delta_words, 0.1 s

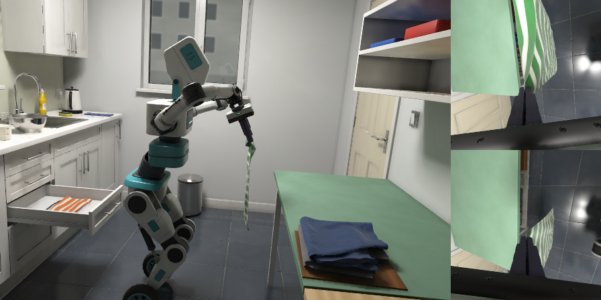R 146 307 1771, 43 90 10, -89 41 17, 2. L 167 324 2068, 44 89 -11, -90 44 2, 2. Base. Camera 1353, 1 20 98, 100 -7 0

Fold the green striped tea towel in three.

R right 2 down 5 near 4 tipnear 2 ccw 4 tipright 2 close 1 L up 9 away 1 tipaway 3 ccw 1 tipright 2 close 2 B500500500
